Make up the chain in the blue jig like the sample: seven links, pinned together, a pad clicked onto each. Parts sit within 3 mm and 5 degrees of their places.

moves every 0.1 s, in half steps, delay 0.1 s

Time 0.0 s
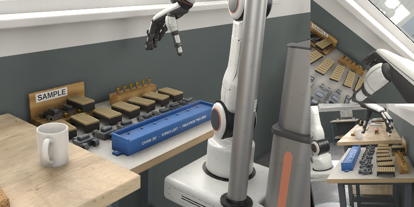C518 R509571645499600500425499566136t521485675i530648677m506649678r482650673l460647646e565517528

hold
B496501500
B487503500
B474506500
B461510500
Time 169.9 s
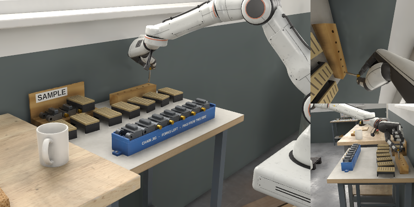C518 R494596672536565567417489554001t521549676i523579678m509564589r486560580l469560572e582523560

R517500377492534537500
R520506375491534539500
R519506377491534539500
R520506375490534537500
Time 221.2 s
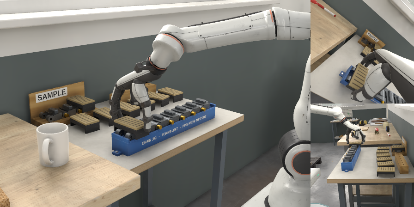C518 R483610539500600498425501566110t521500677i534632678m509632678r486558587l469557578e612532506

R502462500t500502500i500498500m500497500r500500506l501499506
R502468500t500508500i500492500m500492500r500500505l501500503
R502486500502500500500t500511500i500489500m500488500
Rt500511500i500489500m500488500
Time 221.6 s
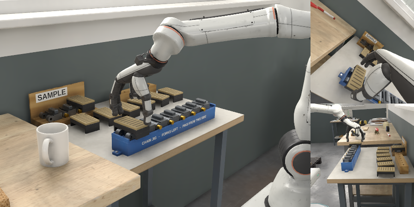C518 R483604539500600498425501566100t522505677i534626678m509627678r486557593l470555585e613532506

Rt500511500i500489500m500488500
Rt500510500i500488500m500489500
Rt500510500i500495500m500495500
R502498500t500502500i500496500m500496500
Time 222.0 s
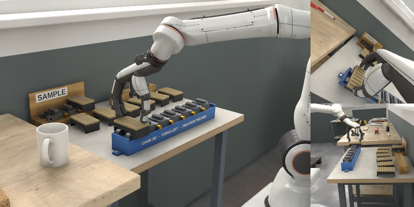C518 R483604539500600499425500566071t522519677i534611678m509611678r486557594l470555585e613532506

R502500500t500502500i500498500
R502510500
R502522500t500512499i499494499m500494499r500500497l500500497
R502526500t500502500i500498500m500499500r500500501l500500499
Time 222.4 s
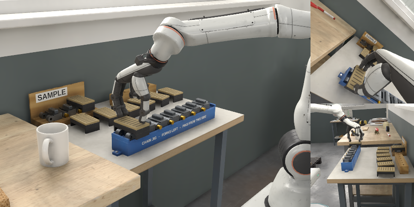C518 R483605539500600499425500566066t522522677i534609678m509609678r486557594l470555585e613532506

R502532500500500500500i500501500m500501500r500500501l500500501
R502542500m500503501
R504548501t500501500m500505501
R504550501i501501500m500504501
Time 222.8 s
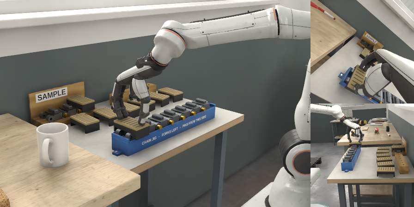C518 R483606539498600499425499566062t521524676i533608678m509607677r486557594l469555585e613532506

Rt501501501
Ri501502501m500505502
Rt501501501
R502546500t501498501i502504501m501508502
R502528500t501497501i502505501m501509502
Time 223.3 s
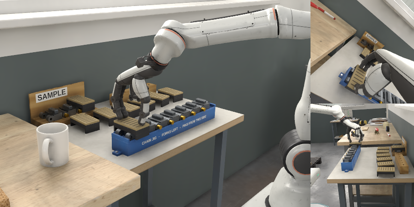C518 R483606539498600498425500566062t521524676i533608678m509607677r486557594l469555585e613532506

R503506507502502498500i502506501m501510502
R503482533502514498500t501496501m500509502
R503464568502528500500t500496500i500504500
R503472597500538500500t500499500i499499500m499498500
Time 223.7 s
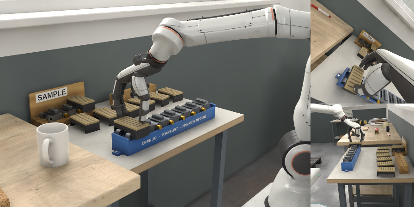C518 R483604544499600499430500572073t522521677i535614679m509617679r486557594l470555585e612532506

R505496614500546500500t500500499i499498499m500495499
R506510622500550500500m500495499
R506510622502550498500i500499500m500497499
R506512622502552498500
